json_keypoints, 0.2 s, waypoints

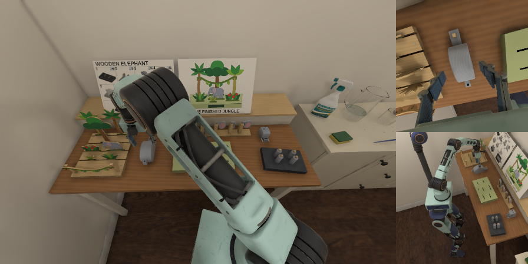R 352 526 111, 0 1 -100, 27 -96 -1, 88. Base. Camera -7 153 747, 61 15 -78, 24 -97 0
{"arm": {"points": [352.4, 524.9, 231.2, 337.6, 577.6, 111.5, 367.3, 473.6, 110.9]}, "base": [0.0, 0.0, 0.000]}

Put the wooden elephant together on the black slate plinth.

{"arm": {"points": [352.6, 523.9, 222.2, 338.9, 572.8, 102.5, 366.5, 476.5, 102.0]}}
